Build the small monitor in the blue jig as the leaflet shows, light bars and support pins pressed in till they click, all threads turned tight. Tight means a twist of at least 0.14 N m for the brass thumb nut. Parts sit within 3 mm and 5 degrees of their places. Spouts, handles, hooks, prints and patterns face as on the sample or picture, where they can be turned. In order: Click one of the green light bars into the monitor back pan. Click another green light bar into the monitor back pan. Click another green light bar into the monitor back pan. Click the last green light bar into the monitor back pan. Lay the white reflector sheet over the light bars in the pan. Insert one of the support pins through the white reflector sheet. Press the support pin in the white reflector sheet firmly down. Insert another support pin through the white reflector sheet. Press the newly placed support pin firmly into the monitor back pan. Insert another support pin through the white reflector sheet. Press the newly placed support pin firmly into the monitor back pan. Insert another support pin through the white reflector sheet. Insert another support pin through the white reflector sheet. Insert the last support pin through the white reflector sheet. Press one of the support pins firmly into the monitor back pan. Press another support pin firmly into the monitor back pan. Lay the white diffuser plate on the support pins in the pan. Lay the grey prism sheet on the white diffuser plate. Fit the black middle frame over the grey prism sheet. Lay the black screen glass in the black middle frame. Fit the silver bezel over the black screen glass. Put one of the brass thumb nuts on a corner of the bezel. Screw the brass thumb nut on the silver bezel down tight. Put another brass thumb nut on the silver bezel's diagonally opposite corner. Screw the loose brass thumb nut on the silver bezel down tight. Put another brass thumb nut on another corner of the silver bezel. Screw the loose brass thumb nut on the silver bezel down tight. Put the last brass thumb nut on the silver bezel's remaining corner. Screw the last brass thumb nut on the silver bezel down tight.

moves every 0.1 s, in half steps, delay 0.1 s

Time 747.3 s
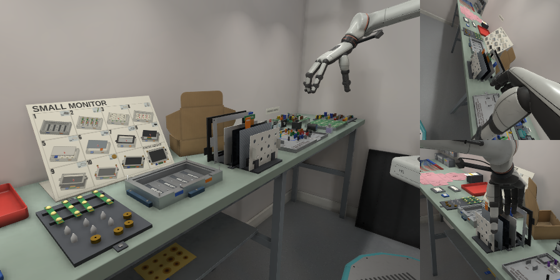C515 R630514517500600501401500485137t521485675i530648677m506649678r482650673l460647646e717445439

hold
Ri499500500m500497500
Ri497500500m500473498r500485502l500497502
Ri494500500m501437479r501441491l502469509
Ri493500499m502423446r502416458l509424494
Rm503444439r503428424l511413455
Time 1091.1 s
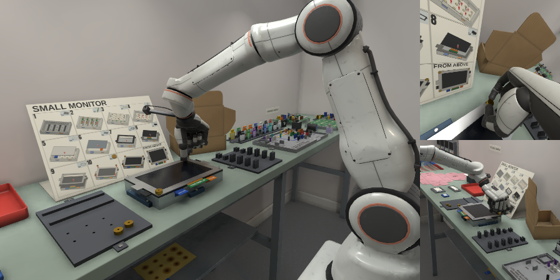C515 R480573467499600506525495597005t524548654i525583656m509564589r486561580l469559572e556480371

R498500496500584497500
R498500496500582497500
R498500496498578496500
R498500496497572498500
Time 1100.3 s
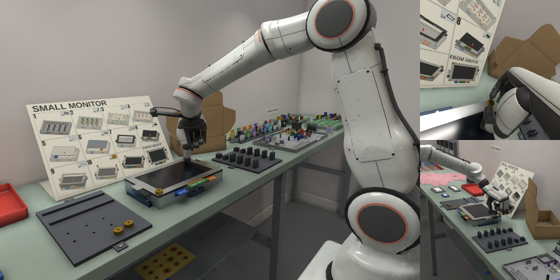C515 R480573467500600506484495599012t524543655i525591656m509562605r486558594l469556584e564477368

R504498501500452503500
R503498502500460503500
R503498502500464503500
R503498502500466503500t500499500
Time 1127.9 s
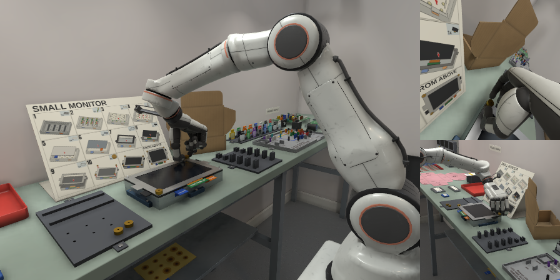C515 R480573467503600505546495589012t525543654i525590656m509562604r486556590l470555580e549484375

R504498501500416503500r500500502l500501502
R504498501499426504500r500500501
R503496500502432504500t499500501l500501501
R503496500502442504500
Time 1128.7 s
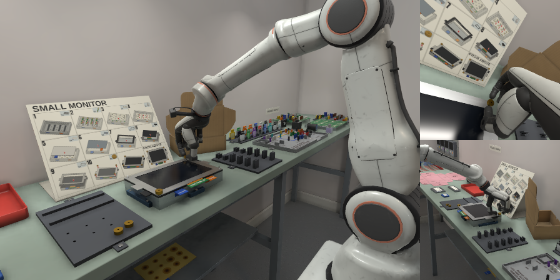C515 R479573467498600505449495586012t524543655i525590656m509562605r486557594l470555584e568476367

R502498501500466503500
R502498501499466502500
R502498501499464502500
R502498501499462502500
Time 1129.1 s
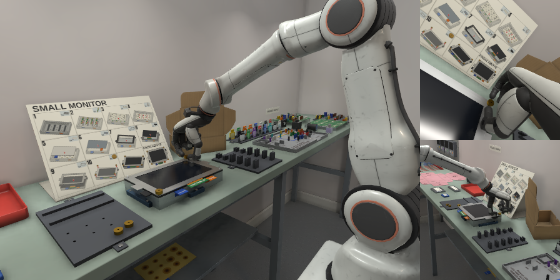C515 R480573467497600505428495569012t524543655i525590656m509562605r486557594l470555585e569476369

R502498501499458502500
R500498503500454503500
R499498502500448503500
R500498500499440502500
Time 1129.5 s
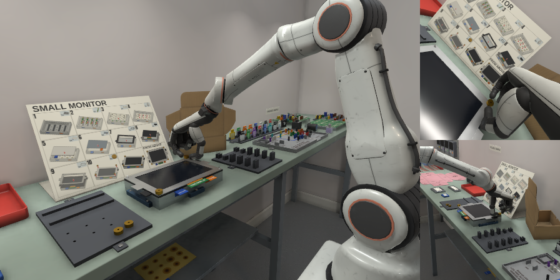C515 R479573467496600504410494544012t524543655i525590656m509562605r486557594l470555585e568477374

R500498500497432500500
R499500502497424500500
R499500502497418500500t500503499i500498500
R500498500497422500500t500505500i500495501
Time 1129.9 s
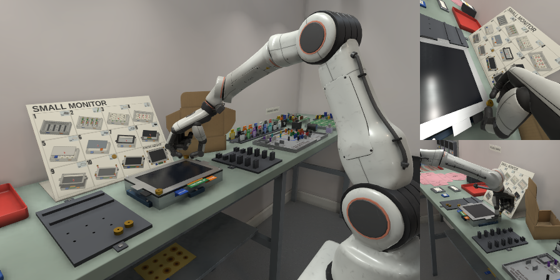C515 R479573467495600502400495494012t524543655i525590656m509562605r486557594l470555585e563483386

R501498498497432500500i500495500
R501500498497460500500i501495500
R500500500496486499500t500497500i501494500
Rt500498500i500499500
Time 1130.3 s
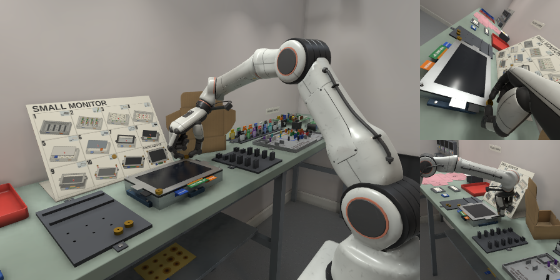C515 R479573467495600499414495450006t524547655i525586657m509562605r486557594l470555585e557492399

Rt500501498i500498498r500500499l500500499
R501498498500502500500t501505498i501497497m500500496r500500496l500500497
R503498500500524500500t501506498i501495497l501500496
R504498498500550500500m500500495r500500496l501501496
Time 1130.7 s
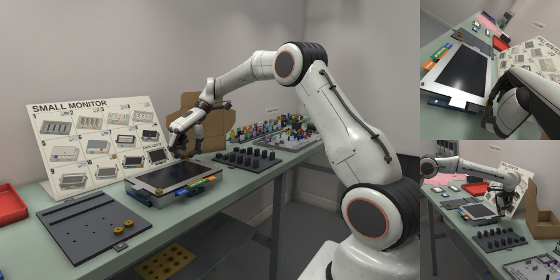C515 R479574467495600498414495449006t524546654i525584656m509562604r486557593l470555584e556493400

R504496498502570501500t501505498i501495498m500500495r500500496l501501496
R504496498502580501500r500500496l501501496
R504496498502580501500m500500496r500501496
R504496498504574501500t501505499i500495499m500500496r500501496l500501497
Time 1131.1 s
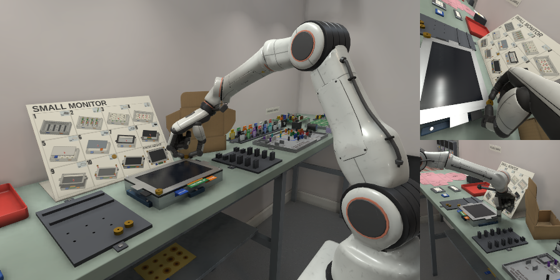C515 R479574467495600499400495495004t524548654i526583656m509562598r486557587l470556578e563484388

R502496497504566501500m500500496r500501496l500501497
R502496497504556501500m500500496r499501496l500501497
R502498497503548500500i501495498m500501496l500501497
R502498497503544500500r499502498
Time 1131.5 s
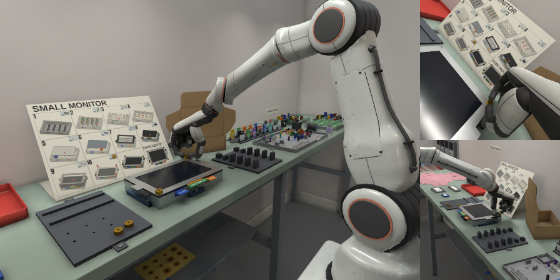C515 R479573467495600502410495544004t524548654i526583656m509562593r486558582l470558575e568477375

R502498497503540500500
R502498497503538500500m500501499r500502499l500501499
R502498497503534500500
R502498497501534498500m500501499r500502499
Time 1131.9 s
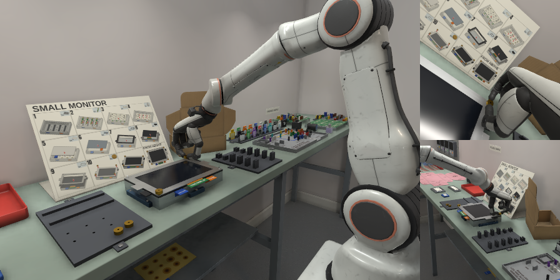C515 R479573467495600503426494567004t524548654i526583656m509563590r486559580l469559573e569476369

R502498497501534498500
R501498496501536498500
R501498496501538498500
R502498497502542497500
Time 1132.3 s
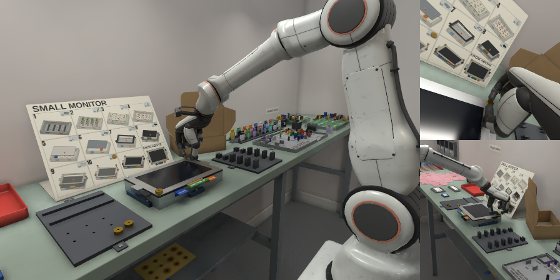C515 R480573467496600504449494586004t524548654i526583657m509564589r486561580l469559572e569475367

R502498497502552497500
R501498496501562498500
R501498496501570498500
R500498497502578497500
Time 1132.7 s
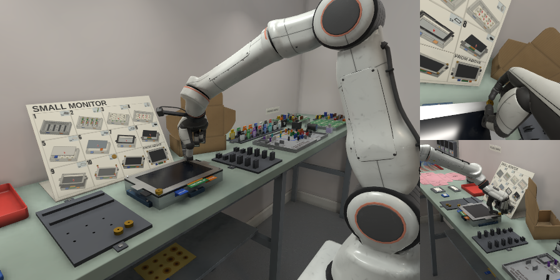C515 R480573467498600505485495599004t524548654i526583657m509564589r486561580l469559572e564476367

R500498497502584497500
R498498496501588498500
R498498496500586497500
R500500497498582496500
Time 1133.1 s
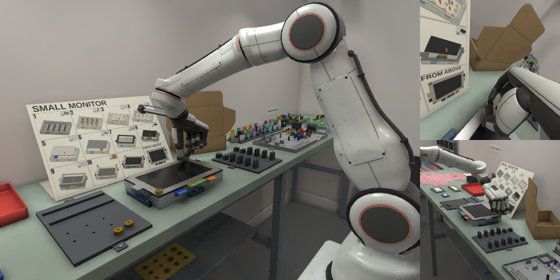C515 R480573466501600506546494589004t524548654i526583657m509564589r486561580l469559572e550483374

R498500496500580497500
R498500496498574499500
R500500497498566499500
R500500497497562498500
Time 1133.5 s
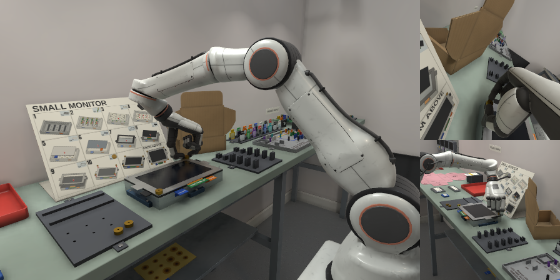C515 R480573466504600504588495547004t524549654i526583657m509564589r486561580l469559572e534496384

R500500497497554498500t500502499i500498499
R500502497498544499500t500499500i500501500
R500504497498516499500
R501504498497484500500t500497500i500502500
